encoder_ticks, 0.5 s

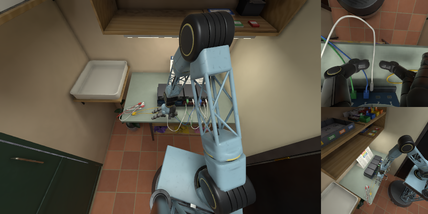R joints -33 43 2 124 2 13 -73, 486 302 23, -1 3 -100, -27 96 3, 24, tips 0 -25 158, 30 125 157, 0 22 160, -30 125 157. Torso joints 600. Base. Camera 8 223 899, 53 16 -83, 28 -96 0
1676,2534,2071,3455,2067,2200,1218,24,0,-25,158,30,125,157,0,22,160,-30,125,157,600,0,0,2048

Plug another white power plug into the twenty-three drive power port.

1677,2550,2072,3452,2066,2187,1219,24,0,-25,157,30,125,156,0,23,160,-30,124,157,600,0,0,2048
